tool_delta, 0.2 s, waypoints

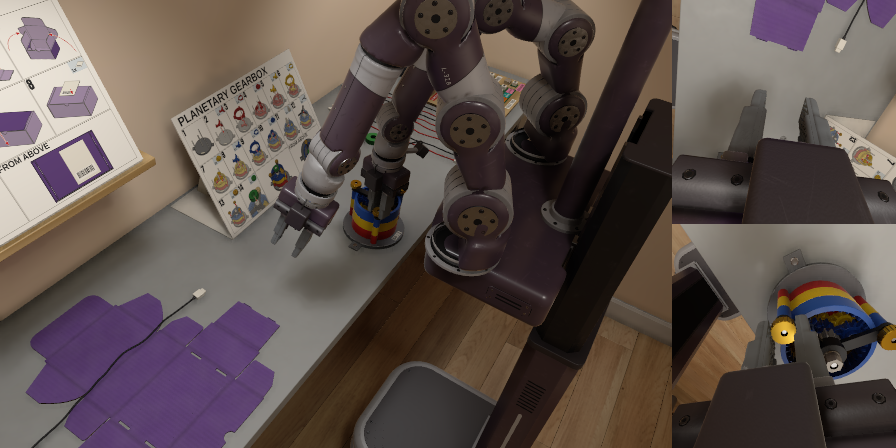R 158 834 974, -1 100 1, -68 -1 74, 22. L -31 744 761, -31 95 4, -87 -30 40, 34. Base. Camera 948, 5 67 74, 100 -7 0

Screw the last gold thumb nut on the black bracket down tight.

R500501500500501558492 L500500500 B500500500
